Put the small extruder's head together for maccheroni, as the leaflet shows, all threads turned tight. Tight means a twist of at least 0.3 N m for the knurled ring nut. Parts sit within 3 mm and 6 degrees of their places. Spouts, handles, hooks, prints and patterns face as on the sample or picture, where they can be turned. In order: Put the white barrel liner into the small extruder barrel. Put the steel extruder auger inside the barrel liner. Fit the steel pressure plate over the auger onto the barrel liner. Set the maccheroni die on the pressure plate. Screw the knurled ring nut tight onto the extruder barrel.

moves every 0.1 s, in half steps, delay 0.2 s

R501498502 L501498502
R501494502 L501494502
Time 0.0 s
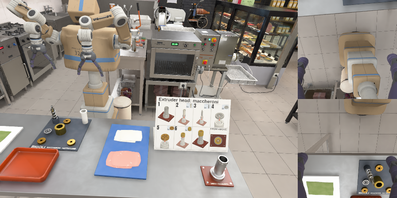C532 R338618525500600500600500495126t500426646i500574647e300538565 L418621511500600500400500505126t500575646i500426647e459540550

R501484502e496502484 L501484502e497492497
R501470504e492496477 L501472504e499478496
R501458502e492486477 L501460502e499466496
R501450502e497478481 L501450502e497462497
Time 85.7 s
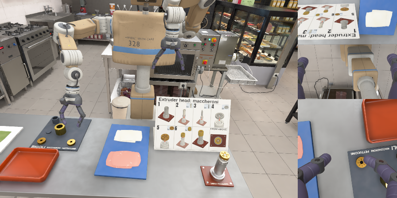C532 R416642417493594466402500521054t500465646i500535646e401554484 L530582459500600500400500500126t500575646i500426647e573504499

hold
hold
hold
hold
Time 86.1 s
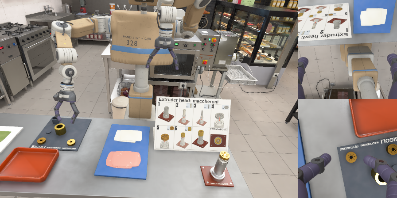C532 R410642422492594467403500524054t500465646i500535646e395554491 L525582460500600500400500503126t500575646i500426647e567504498

hold
R489502516502500499500t500492500i500508500
R478508529506502500500 L503498503
R461516543511502499500t500493500
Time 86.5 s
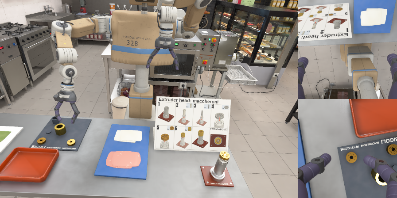C532 R410642422492594467403500524054t500465646i500535646e395554491 L525582460500600500400500503126t500575646i500426647e566504498

R453522551514502495500
R447530558518504495500
R442538561521504493500
R444546559522504494500
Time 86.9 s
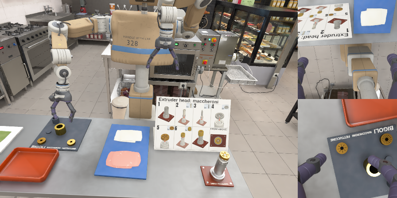C532 R401647431494597475403500526069t500457646i500542646e389555494 L525582459500600500400500503126t500575646i500426647e567504498

R447550556522504494500
R453554549522504496500
R462554541518504496500
R473550530513504497500
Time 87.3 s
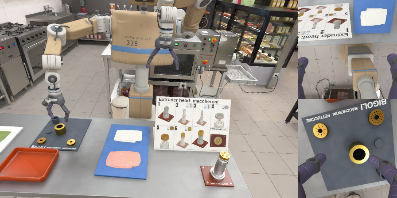C532 R389658443498600491404501529069t500457646i500542646e385560497 L525582459500600500400500503126t500575646i500426647e567504498

R485540519507502498500
R497520510
R502504507
hold
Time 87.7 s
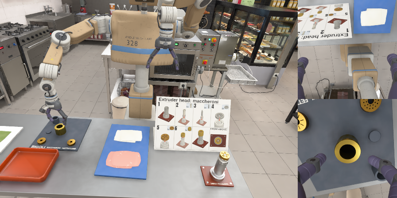C532 R383669449500600500405501531069t500457646i500542646e389568495 L525582459500600500400500503126t500575646i500426647e567504498

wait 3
R503496505
R502496507502500501500
hold
hold
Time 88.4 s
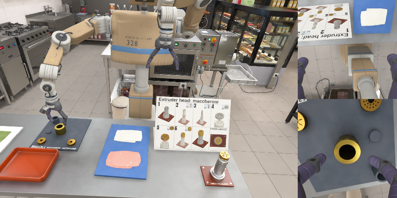C532 R383669449500600499405500531069t500457646i500542646e390568496 L525582459500600500400500503126t500575646i500426647e567504498

hold
R503510505
R503522503
R503528503
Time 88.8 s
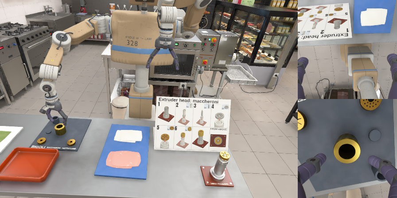C532 R383669449500600500405500531069t500457646i500542646e390569495 L525582459500600500400500503126t500575646i500426647e567504498

R505528504498500501500
R503528503
R503524505
R503512505
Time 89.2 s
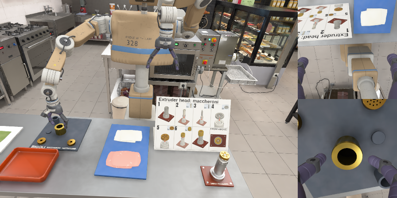C532 R384675449500600500405500531069t500457646i500542646e394574494 L525582459500600500400500503126t500575646i500426647e567504498

hold
hold
hold
hold
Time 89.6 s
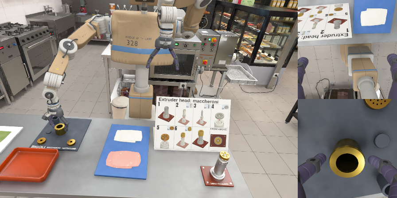C532 R383680449500600500405500531069t500457646i500542646e397578494 L525582459500600500400500503126t500575646i500426647e567504498

hold
hold
R504494507
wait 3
Rt500505500i500495500
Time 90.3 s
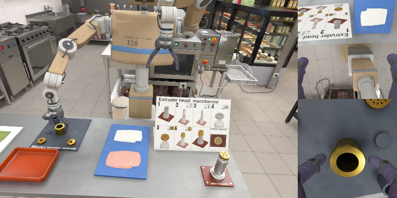C532 R384679449500600500405500531069t500457646i500542646e396577494 L525582459500600500400500503126t500575646i500426647e567504498

hold
Rt500505500i500495500
Rt500505500i500495500
Rt500505500i500495500
Rt500505500i500495500
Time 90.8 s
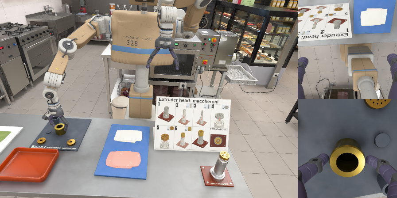C532 R384679449500600500405500531060t500462646i500538646e396577494 L525582459500600500400500503126t500575646i500426647e567504498

Rt500505500i500495500
Rt500504499i500495499
Rt500511498i500483497
Rt500519495i500473492
R503486505t500521494i500470491
R503470505t500522494i500470491
R498448506
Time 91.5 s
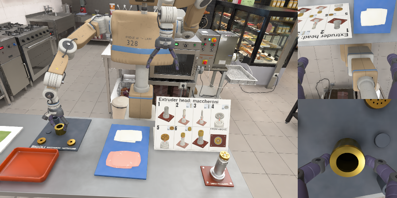C532 R384680449500600500405500531051t500466646i500533646e396577494 L525582459500600500400500503126t500575646i500426647e567504498

R494426507500498500500
R488406507500496500500i500469490
R484394506500494500500
R484392506502494499500
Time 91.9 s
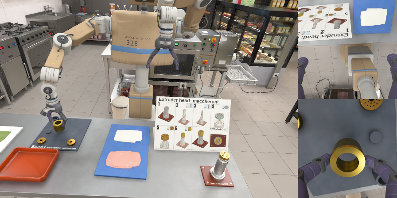C532 R382670449499600499405500530050t500467646i500533646e389569496 L525582459500600500400500503126t500575646i500426647e567504498

R484392506502494499500
R484402506
R486424506500498500500
R492448506500498500500
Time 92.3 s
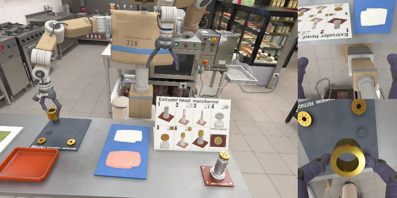C532 R378648449500600499403500526050t500467646i500533646e382554499 L525582459500600500400500503126t500575646i500426647e567504498

R499476504
hold
hold
R503494505
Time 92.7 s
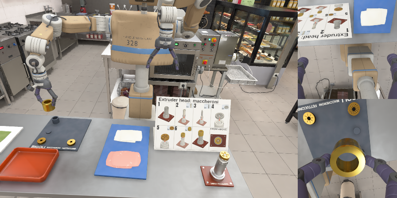C532 R376638450500600499403500524050t500467646i500533646e380548501 L525582459500600500400500503126t500575646i500426647e567504498

R503494505
B500500502
B502502508
B505506517
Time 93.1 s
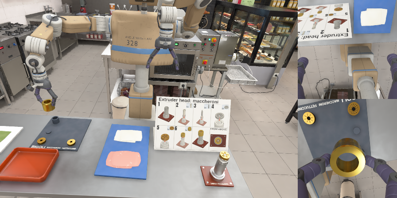C532 R376638450500600499403500525050t500467646i500533646e380548501 L525582459500600500400500503126t500575646i500426647e567504498

B508509526
B510512535
B512515544
B514517552
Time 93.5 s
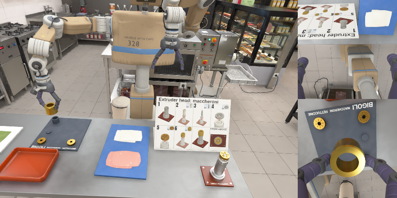C532 R385638440500600499402500519050t500467646i500533646e385548494 L534582459500600500400500497126t500575646i500426647e572504499

B516519558
B517522565
B518524570
B520526575
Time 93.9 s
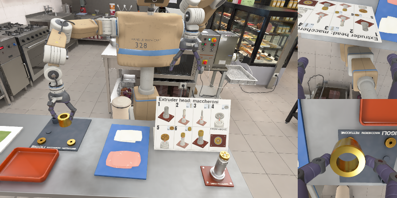C532 R413638417500600499400500503050t500467646i500533646e403548472 L557582459500600500402500481126t500575646i500426647e587504505

B521526577
B521528581
B521528582
B522528583
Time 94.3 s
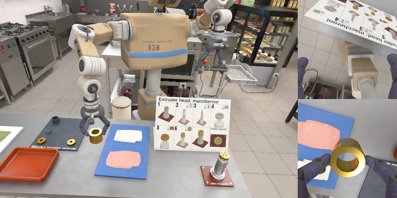C532 R459638393500600500402500480050t500467646i500533646e436548444 L589582466500600500409500459126t500575646i500426647e608504518

B522528583
B521528580
B520526576
B519525574
